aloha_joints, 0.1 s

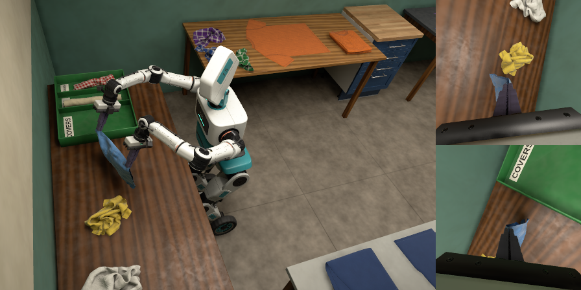R joints 107 15 -88 51 91 -82 -72, 681 -100 231, 40 14 -91, -86 -30 -42, 1. L joints 120 30 -101 86 92 -89 -17, 580 182 234, 40 14 -91, 86 30 42, 2. Torso joints 265. Base. Camera 686 1254 1606, -31 -59 -74, -93 34 12
[2.101, 0.520, -1.766, 1.500, 1.603, -1.560, -0.293, 0.01, 1.876, 0.253, -1.531, 0.896, 1.596, -1.432, -1.250, 0.01, 0.265, 0.000, 0.000, 0.000]

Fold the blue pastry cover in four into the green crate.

[2.094, 0.528, -1.768, 1.524, 1.595, -1.554, -0.274, 0.00, 1.866, 0.271, -1.532, 0.930, 1.590, -1.423, -1.235, 0.00, 0.265, 0.000, 0.000, 0.000]
